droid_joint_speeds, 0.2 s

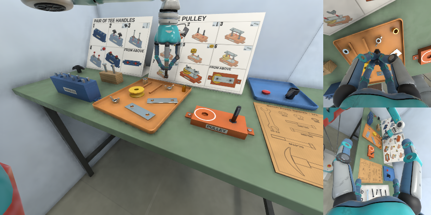R joints 3 69 30 136 128 -67 60, 297 -252 317, 24 88 -40, 97 -24 4, 126, tips 0 -73 123, 72 0 123, 0 72 123, -72 0 123. L joints 69 55 -58 86 -98 94 -15, 525 292 101, 0 1 -100, 53 -85 -1, 5, tips 0 9 124, 9 0 123, 0 -10 124, -10 0 123. Torso joints 412. Base. Head 35 34. Camera 149 51 222, 68 48 -56, 57 -82 0

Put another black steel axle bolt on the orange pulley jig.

[0.00, 0.00, 0.00, 0.00, 0.00, 0.00, 0.00, 0.00, 0.000, 0.000, 0.000, 0.000, 0.000, 0.000, 0.000, 0.000, 0.000, 0.000, 0.000, 0.000, 0.04, -0.22, -0.05, 0.51, -0.04, 0.05, 0.56, 1.00, 0.000, 0.000, 0.000, 0.000, 0.000, 0.000, 0.000, 0.000, 0.000, 0.000, 0.000, 0.000, 0.000, 0.000, 0.000, 0.00, 0.00, 0.00]
